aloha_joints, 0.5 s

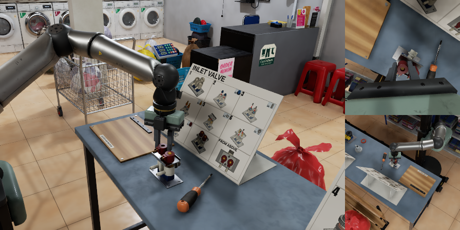R joints 64 62 -77 95 62 77 82, -141 -514 92, 0 1 -100, -81 -59 -1, 29. Torso joints 514. Base. Camera -825 -73 582, 74 -51 -43, -56 -83 3
[1.116, 1.075, -1.351, 1.650, 1.074, 1.345, 1.431, 0.26, 0.514, 0.000, 0.000, 0.000]

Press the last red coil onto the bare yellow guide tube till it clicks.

[1.119, 1.079, -1.340, 1.654, 1.079, 1.334, 1.430, 0.01, 0.514, 0.000, 0.000, 0.000]
